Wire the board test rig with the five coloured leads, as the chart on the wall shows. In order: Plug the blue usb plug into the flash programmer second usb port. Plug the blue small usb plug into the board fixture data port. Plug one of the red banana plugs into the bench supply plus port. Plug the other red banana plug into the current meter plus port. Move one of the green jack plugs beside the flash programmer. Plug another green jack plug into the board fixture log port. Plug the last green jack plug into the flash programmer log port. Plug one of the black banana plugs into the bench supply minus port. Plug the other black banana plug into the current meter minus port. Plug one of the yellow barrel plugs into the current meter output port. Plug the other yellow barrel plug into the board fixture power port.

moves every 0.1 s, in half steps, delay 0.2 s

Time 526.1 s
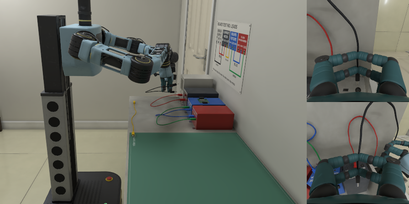C518 R522594600515596523492478597000t519496609i519506609m481505608r481494608e487551516 L523613640490599499494501600000t519504609i519494609m481494608r481505608e472551692

L524498504502502500500
L532498504
L530498504
L526496502
L524494502
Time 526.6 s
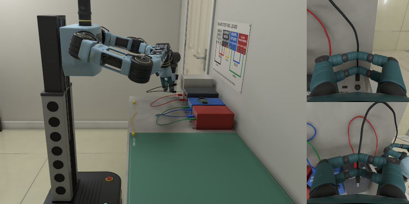C518 R522594600515596523492478597000t519496609i519506609m481505608r481494608e487551516 L526613640489599499495500600000t519504609i519494609m481494608r481505608e473550690

L522494502
L522494502
L524496502
L524498500
hold
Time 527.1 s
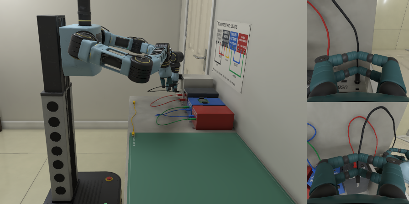C518 R521594600515596523492478597000t519496609i519506609m481505608r481494608e487551516 L530613641489599500495500600000t519504609i519494609m481494608r481505608e475549687

L516498502
hold
hold
hold
hold
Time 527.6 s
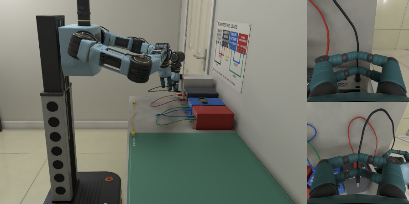C518 R521594600515596523492478597000t519496609i519506609m481505608r481494608e487551516 L532613641489599500495500600000t519504609i519494609m481494608r481505608e476549685

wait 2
L512496500
hold
L512498498
hold
L510500500
L510498502
L510498504
L510496502
L512494500
L512496498
L512498496
L512500498
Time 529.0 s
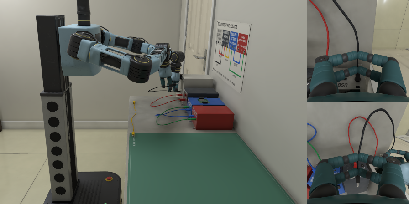C518 R521594600515596523492478597000t519496609i519506609m481505608r481494608e487551516 L532613641489599500495500600000t519504609i519494609m481494608r481505608e476550685

L512502500
L512500502
L510498502
hold
hold
hold
